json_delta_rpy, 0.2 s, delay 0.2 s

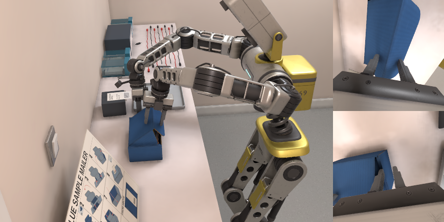R 548 -118 961, 1 25 -97, 0 -97 -25, 24. L 488 36 1014, 23 0 -97, -97 0 -23, 51. Base. Camera 485 1296 1823, -3 -85 -52, -100 6 -4

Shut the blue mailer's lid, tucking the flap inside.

{"left": {"position": {"x": -1.6, "y": 0.4, "z": -9.5}, "rotation": {"roll": 0.0, "pitch": -5.2, "yaw": 0.0}}}
